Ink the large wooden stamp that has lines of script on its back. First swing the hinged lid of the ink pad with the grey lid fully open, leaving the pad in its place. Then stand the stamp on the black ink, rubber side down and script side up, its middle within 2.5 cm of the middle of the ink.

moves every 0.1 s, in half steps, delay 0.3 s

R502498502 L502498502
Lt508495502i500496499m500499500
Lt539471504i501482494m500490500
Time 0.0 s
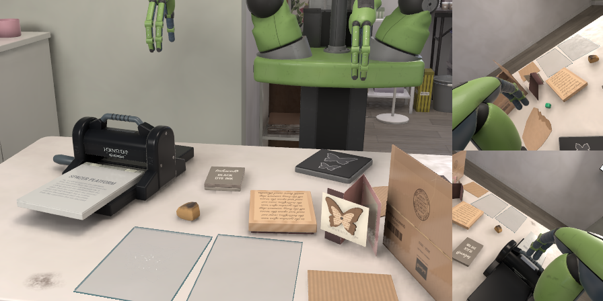C519 R462545585500600500483500401118t515472641i523610644m506610644e488441689 L571555553500600500517500599118t515527641i523390644m506390644e602447654

Lt568432490i502470487m499465495
Lt563398464i503457473m499457490
Lt517388445m498457481
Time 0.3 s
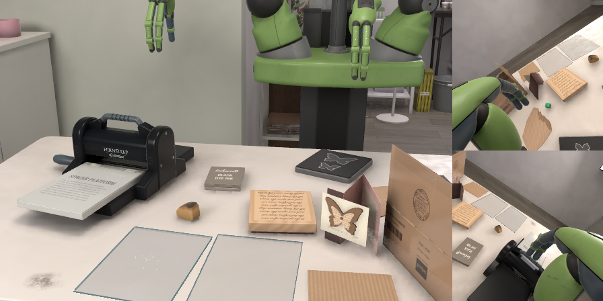C519 R461545585500600500483500401118t515472641i523610644m506610644e488441689 L571555553500600500517500599118t521524642i523387643m506389644e602447654

Lt479417454m499473482
Lt477462479i501494493m499487489
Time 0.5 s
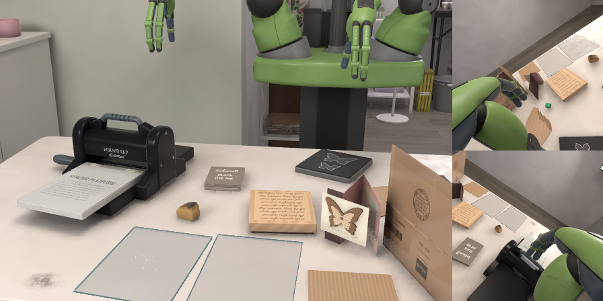C519 R462545585500600500483500401118t515472641i523610644m506610644e488441689 L571555553500600500517500599102t574482639i525365634m506365642e602447654

Lt486490497i498503503m500499499
Lt496510509i491532525m499529517
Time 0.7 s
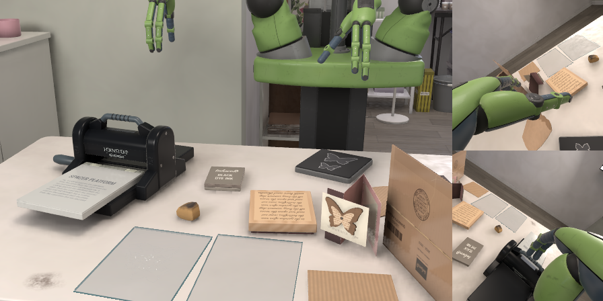C519 R462545585500600500483500401118t515472641i523610644m506610644e488441689 L571555553500600500517500599050t590405598i526342617m505337629e602447654

Lt489527515i487577536m499597518
Lt475544512i491597525m502627471
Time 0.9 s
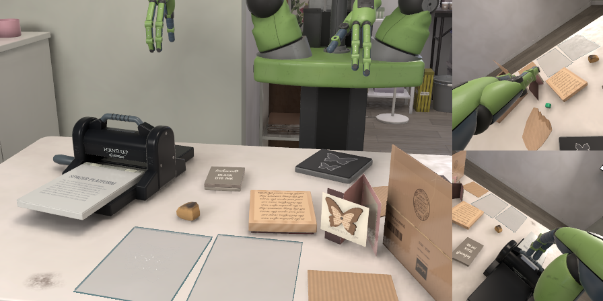C519 R462545585500600500483500401118t515472641i523610644m506610644e488441689 L571555553500600500517500599034t571383587i527339614m504330623e602447654

Lt460555498i497573507m503593442
Lt466543494i502542495m503537449
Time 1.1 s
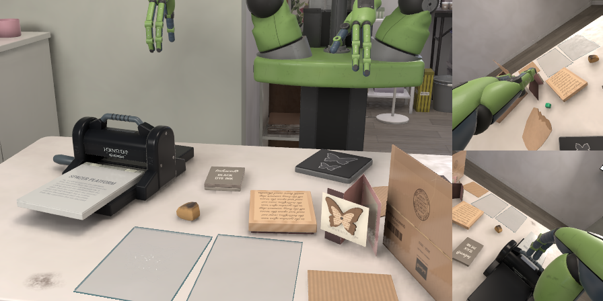C519 R462545585500600500483500401118t515472641i523610644m506610644e488441689 L571555553500600500517500599018t568388593i520359632m504350637e602447654

Lt481523492i501516496m501506482
Lt494508496i501510496m500501496
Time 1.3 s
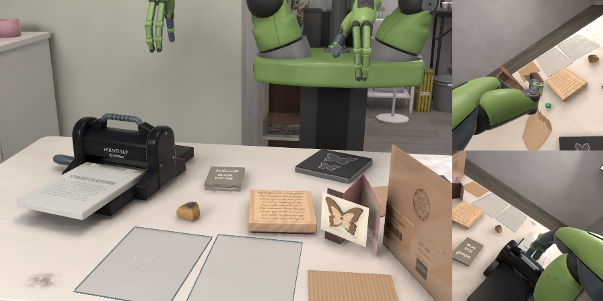C519 R462545585500600500483500401118t515472641i523610644m506610644e488441689 L571555553500600500517500599000t551417602i514428651m504451621e602447654

Rt500501500 Lt496504496i500505498m500501497
R516508485t500503501i500498500m500499500 L483510493496508503500i500504498m500501497
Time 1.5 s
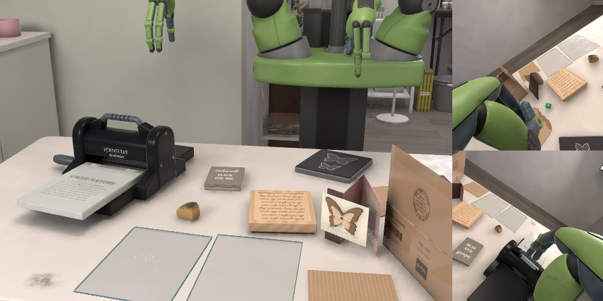C519 R462545585500600500483500401118t515472641i523610644m506610644e488441689 L571555553500600500517500599000t527446596i515451647m506466589e602447654

R535526459t500512504i500490501m500494500 L453528478493522505500t498502499m500501497
R554544436500498500500t500501501i500498500m500497500 L427544466489534508500i500501500m500500497
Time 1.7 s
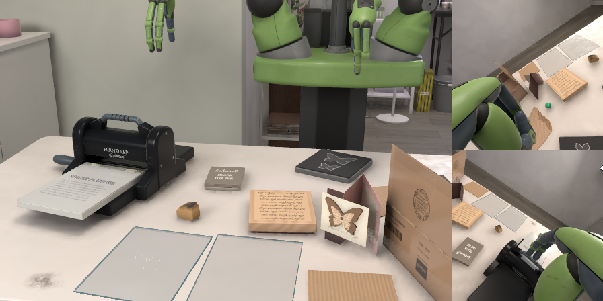C519 R462545585500600500483500401118t515472641i523610644m506610644e488441689 L571555553500600500517500599000t525450593i515456645m506466587e602447654

R560552424 L415552458490538510500
R562552424 L411552459488540510500m500500498
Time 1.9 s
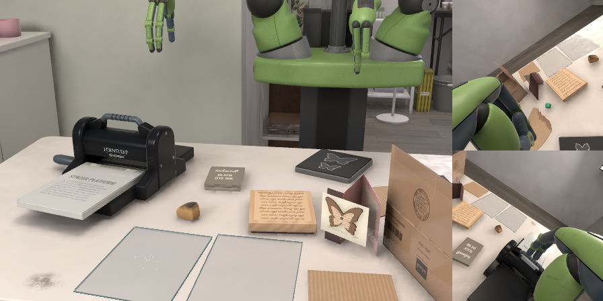C519 R463546584500600500483500401118t515475642i523609644m506610644e488442687 L569556553500600499519501598000t522452591i515458644m506467585e603448651

R562552424498498502500 L410552459488540512500m500499498
R564552424 L411552459486542513500
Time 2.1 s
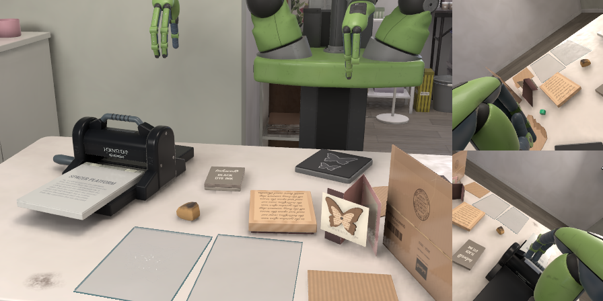C519 R467550578501600500484500401113t515478643i523605644m506606644e489444679 L562561549498600496530504595000t522452591i515459644m506467583e604451644

R564552424498496500500 L413552458486542513500
R562554426 L418550460486542513500
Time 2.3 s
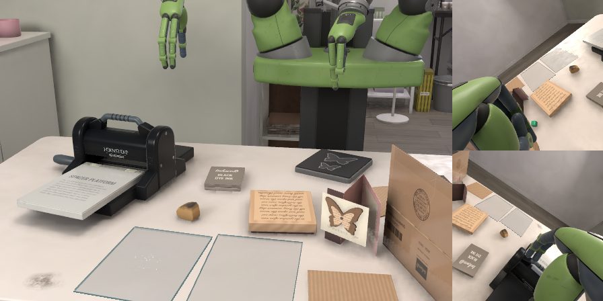C519 R472555571501600501484501401117t515476642i523607644m506607644e491446671 L554565545494600494540508591000t522452591i515459644m506467582e606455636

R559560429500496500500 L420550463488540512500
R555568433 L425550465488540512500
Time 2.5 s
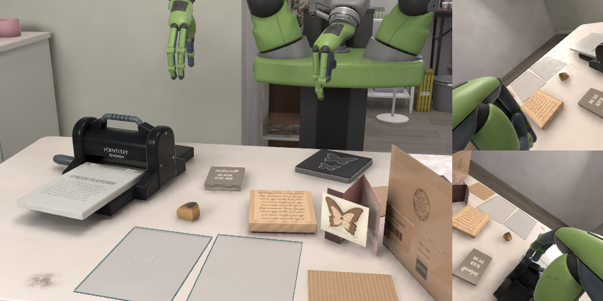C519 R478560564500600500485500401117t515475642i523607644m506607644e494448664 L546570541491599491551513585000t522452591i515459644m506466581e610461627

R548574441 L429548466488540512500
R540582452 L429552464488536510500
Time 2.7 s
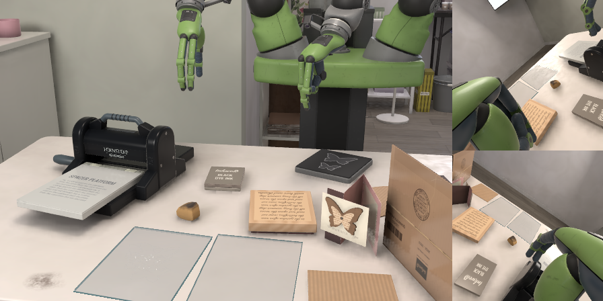C519 R483565558500600500486500401117t515475642i523607644m506607644e496452656 L539575538487598489561517578000t522452591i515459644m506466581e613468618

R534588462 L424556461490530510500
R527594471498498500500 L420566461492526510500
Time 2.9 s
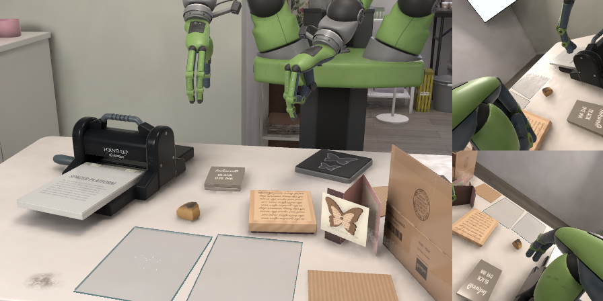C519 R487571552500600501487501401117t515475642i523607644m506607644e499456649 L532579534482598487569521569000t522452591i515459644m506466581e617477609

R521600478 L420574461494524509500
R515600481 L424578463491526508500
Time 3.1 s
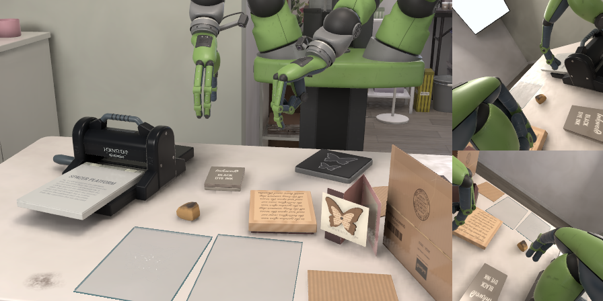C519 R491578547500600501487501401117t515475642i523607644m506607644e502460642 L525584531479597486575525561000t522452591i515459644m506466581e619487603

R515598483 L427578464491526508500
R512578488 L446566471493522507500
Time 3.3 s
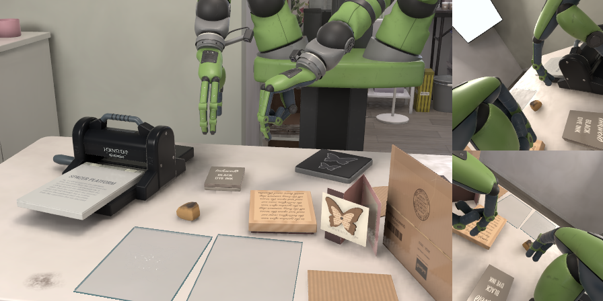C519 R493587545500600500487500401117t515475642i523607644m506607644e503466637 L518589528475596486579528554000t522452591i515459644m506466581e618500597

R507546495 L471542483
hold
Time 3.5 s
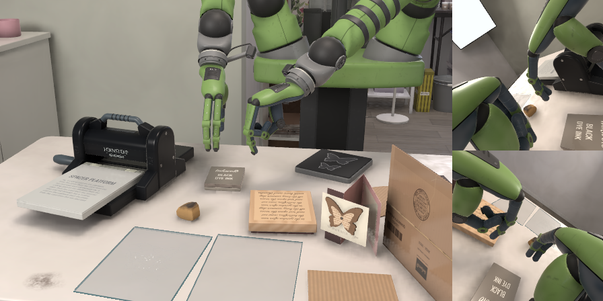C519 R494596543500600500488500401117t515475642i523607644m506607644e504471632 L511596524473595486583531547000t522452591i515459644m506466581e617516594

R502500502
hold
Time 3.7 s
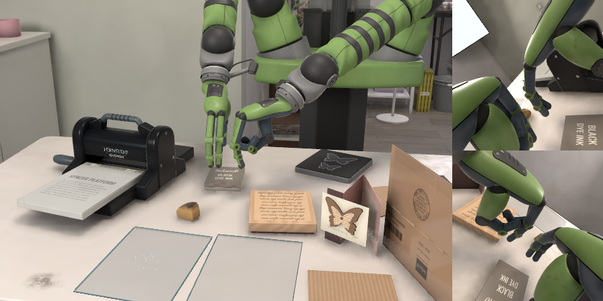C519 R495603542500600500488500401117t515475642i523607644m506607644e505475629 L505602521470594486585533541000t522452591i515459644m506466581e615527594

hold
L500498502
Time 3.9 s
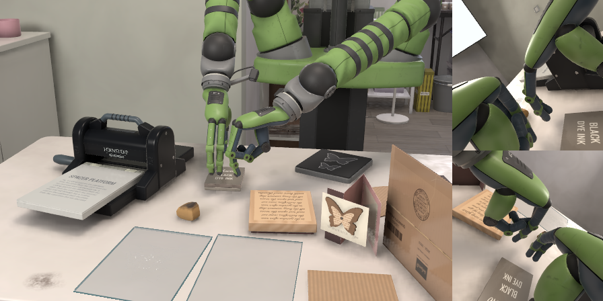C519 R495604542500600500488500401117t515475642i523607644m506607644e505475629 L505603521469594486585534540000t522452591i515459644m506466581e615528594

hold
R501494504
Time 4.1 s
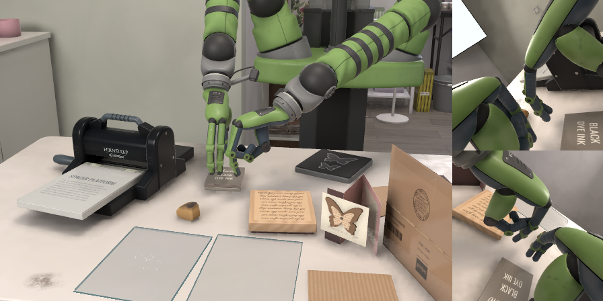C519 R495604542500600500488500401117t515475642i523607644m506607644e505476629 L505603521469594486585534540000t522452591i515459644m506466581e615529594

hold
hold
hold
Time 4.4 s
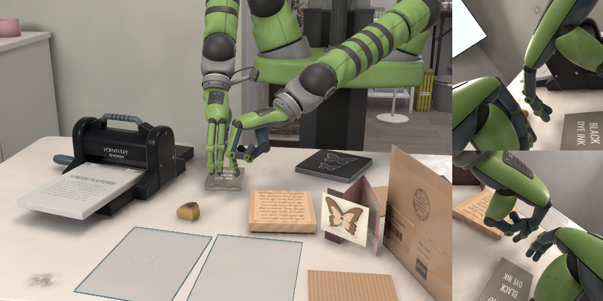C519 R495604542500600500487500401117t515475642i523607644m506607644e505476629 L505603521469594486585534540000t522452591i515459644m506466581e615529594

hold
R502518502500498500500 L500520510
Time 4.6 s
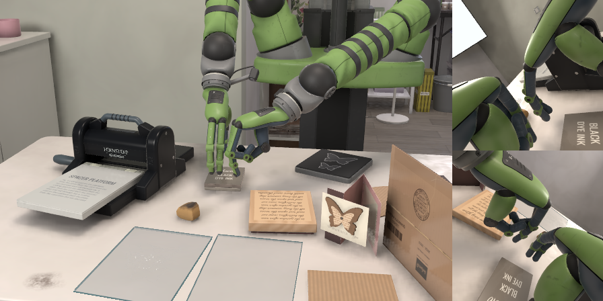C519 R495604542500600500488500401117t515475642i523607644m506607644e505475629 L505603521469594486585534540000t522452591i515459644m506466581e615529594

R500536502 L499540516
R500546502 L497554519
R500538502 L497546515
R502528502 L498538513
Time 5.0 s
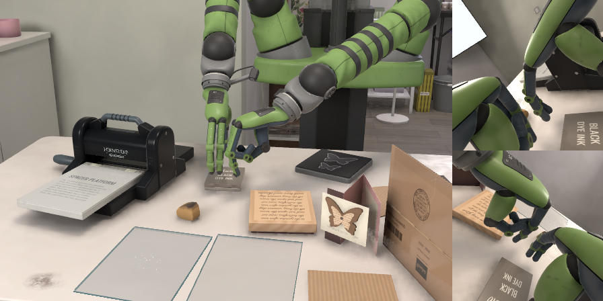C519 R495605542500600500488500401117t515475642i523607644m506607644e504477628 L505605522469594486585534540000t522452591i515459644m506466581e615530594

R500524502 L499528508498500500500
L501518504
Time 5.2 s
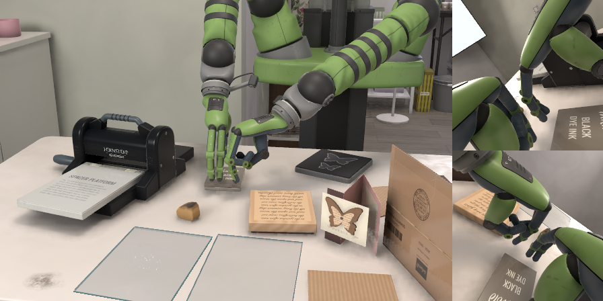C519 R495610542500600500488500401117t515475642i523607644m506607644e504480626 L504610523469594486585534540000t522452591i515459644m506466581e614533594

hold
R502500502 L502500502
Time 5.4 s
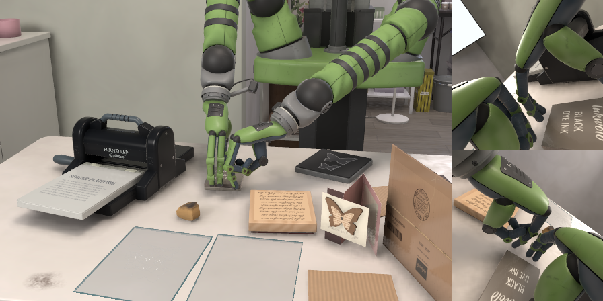C519 R495612542500600500488500401117t515475642i523607644m506607644e504481625 L504613524469594486585534540000t522452591i515459644m506466581e614535594

Rt500505501i500497500m500497500
Rt500507501i500492500m500495500
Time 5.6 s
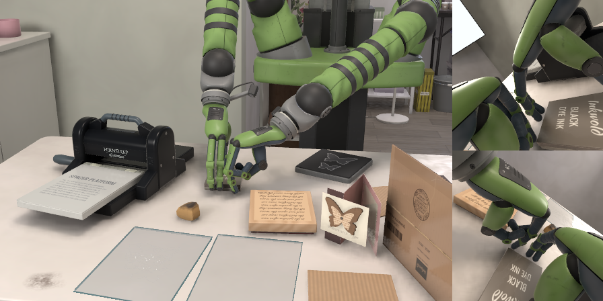C519 R495614542500600500488500401117t515475642i523607644m506607644e503482625 L504615524469594485585534540000t522452591i515459644m506466581e614536594

Rt500507501i500495500m500495500 Li500499500
Rt500505500i500495500m500495500
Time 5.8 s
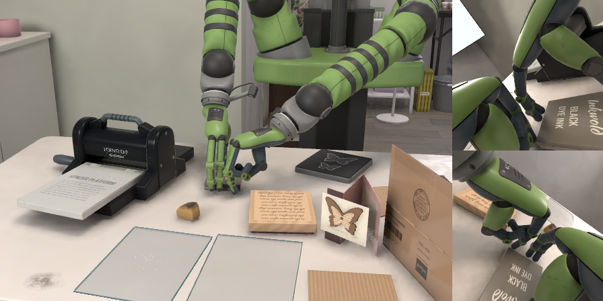C519 R495614542500600500488500401117t515475642i523607644m506607644e504482625 L504615524469594485585535540000t522452591i515459644m506466581e614536594

Rt500502500i500496500m500495500
Ri500498500m500499500
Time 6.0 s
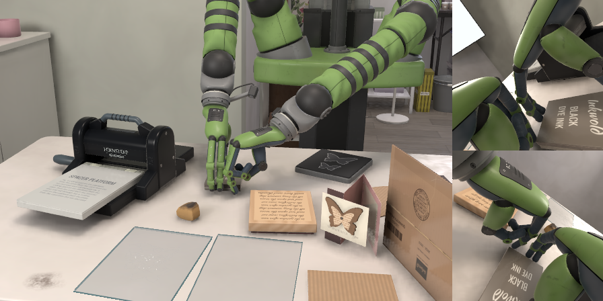C519 R495614542500600500488500401107t515481643i523602644m506603644e504482625 L504615524469594485585535540000t522452591i515459644m506466581e614536594

Rt500505502i500497501
Rt500506502i500496501
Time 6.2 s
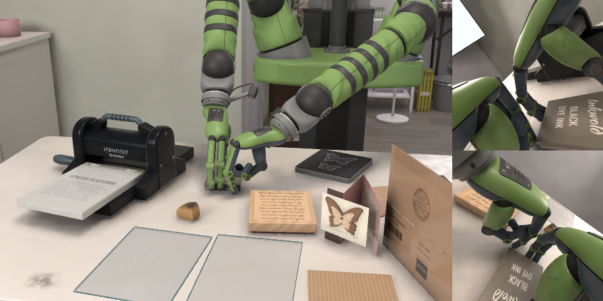C519 R495614542500600500488500401102t515483643i523600644m506600644e504482625 L504615524469594485585535540000t522452591i515459644m506466581e614536594

Rt500507501i500495500m500498500
Rm500497500
Rt500506501 Li499499501
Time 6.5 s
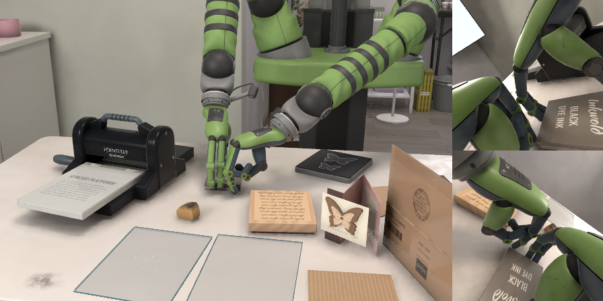C519 R495614542500600500488500401102t515484643i523600644m506601644e504482625 L504615524469594485585535540000t522452591i515459644m506466581e614536594

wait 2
L504500511
R502496502498500500500 L504500522
R503492504490500502500 L504500522
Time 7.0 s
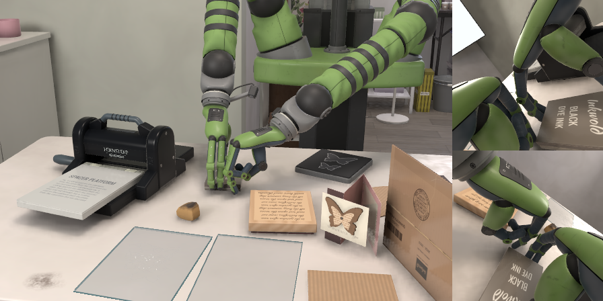C519 R495614542500600500488500401100t515485643i523599644m506600644e504482625 L504615524469594485585535540000t522452591i515459644m506466581e614536594

R501488508480500503500
R502484512468500504500 Li500501499
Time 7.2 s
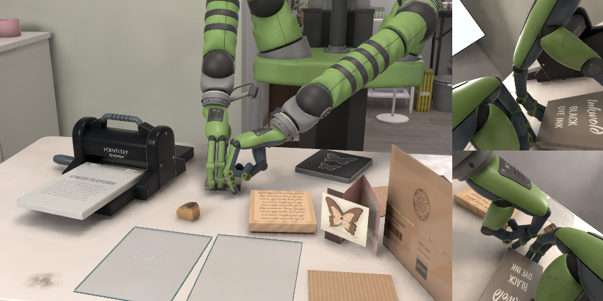C519 R495614542500600500488500401100t515484643i523599644m506600644e504482625 L504615525469594485585535540000t522452591i515458645m506466581e615535594

R503482516458500505500 L502498502
R505480519452500506500 L504492489
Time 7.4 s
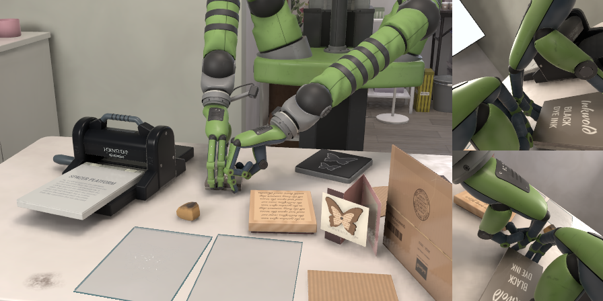C519 R495613542499600495488495401100t515484643i523599644m506600644e505481625 L504615526469594485585535540000t522452591i515457645m506466581e615533594

R504480522452500506500 L506482475i500501499
R502482522452500506500 L506464475
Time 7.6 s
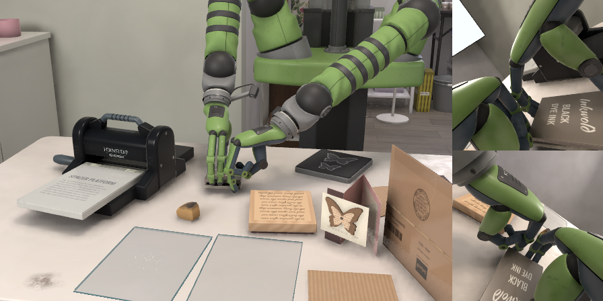C519 R495612542498599484489484402101t515484643i523599644m506600644e505480626 L504615527469594485585535540000t522452591i515457644m506466581e615533594

R502484524452500504500 L504452489
R502486524450500507500 L501442516i500500501
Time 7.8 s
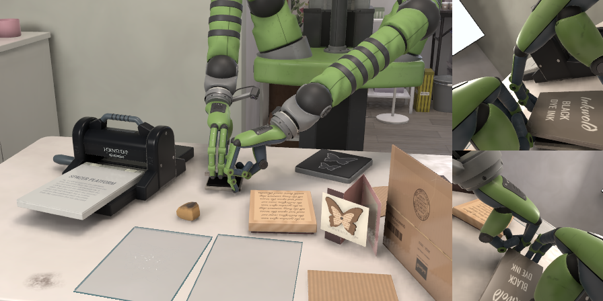C519 R495610543496595470489469405100t515484643i523599644m506600644e506480626 L504614525469594485585534540000t522452591i515459644m506466581e615534594

R505486526450500505500 L502444536
R506488525450500507500 L501454551
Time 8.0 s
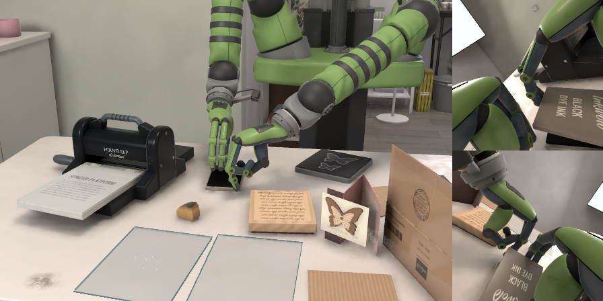C519 R495608544495590456490456411100t515484643i523599644m506600644e505481625 L505611523469594486585534540000t522452591i515459643m506466581e615533594

R505492526454500506500 L503466552
R505494517468500504500 L502478546
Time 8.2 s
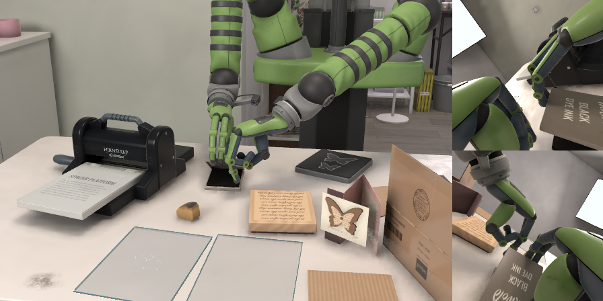C519 R495607545493582444490443418100t515484643i523599644m506600644e504485623 L505606525469594485585535540000t522452591i515459644m506466581e616526593

L504486534
L504492522
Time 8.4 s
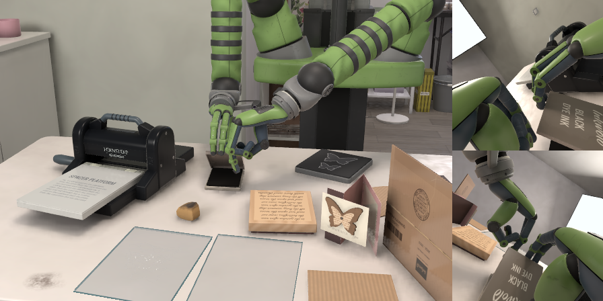C519 R496605547491573433492432427100t515484643i523599644m506600644e502490621 L505603530469594485585535540000t522452591i515459644m506466581e617519594

R500500500498498500500t502506501i499495501
hold
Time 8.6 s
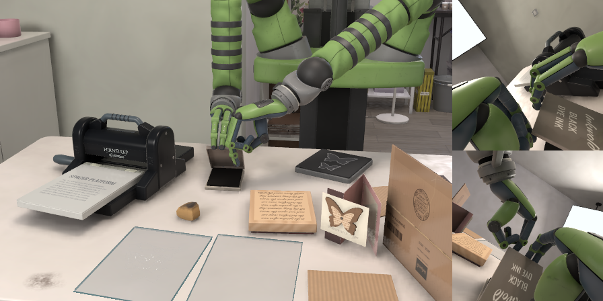C519 R496605548491569428492427432100t515484643i523599644m506600644e502493620 L505601533469594485585535540000t522452591i515459644m506466581e617515594

hold
hold
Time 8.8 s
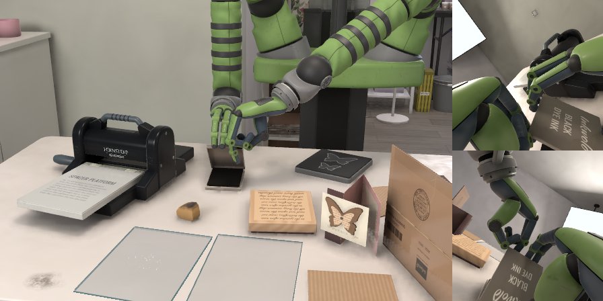C519 R496605548491568428492427432100t515485643i523599644m506600644e502493620 L505601534469594485585535540000t522452591i515459644m506466581e618514594

hold
hold
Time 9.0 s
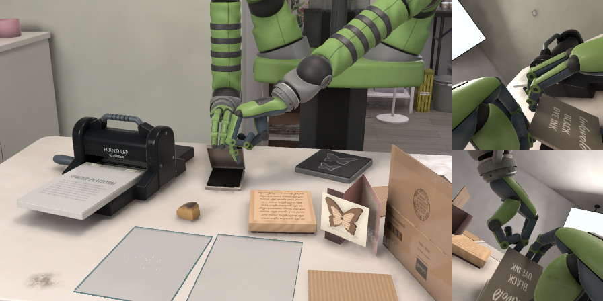C519 R496605548492568428492427432100t516485643i523600644m506600644e501493620 L505601534469594485585534540000t522452591i515459644m506466581e618514594

L503496504
hold
Rt499505501
hold
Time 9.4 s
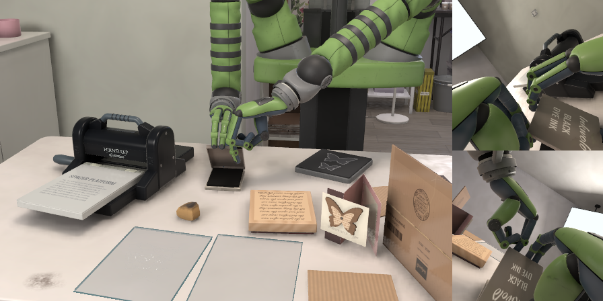C519 R496605548492568428492427432100t516485643i523600644m506600644e501493620 L505601534469594485585534540000t522452591i515459644m506466581e618514594

hold
R502490502500502500500t500503501i500497500m500499500
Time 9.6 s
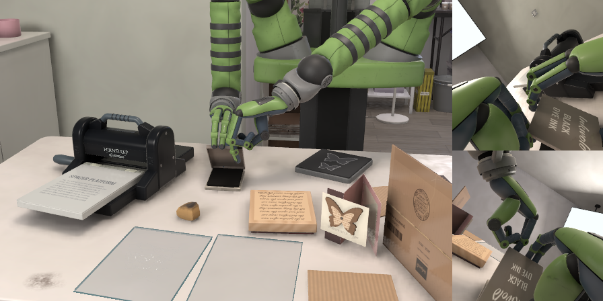C519 R496605548492568428492427432100t516485643i523600644m506600644e501493620 L505601534469594485585534540000t522452591i515459644m506466581e618513594

R503482504504500499500t501500500i500501500m500499500
R503478506506500499500t500499500m500501500
R502476510510500500500t500499500i500502500m500502500
R504468522518500499500t500498500i500502500m500503500
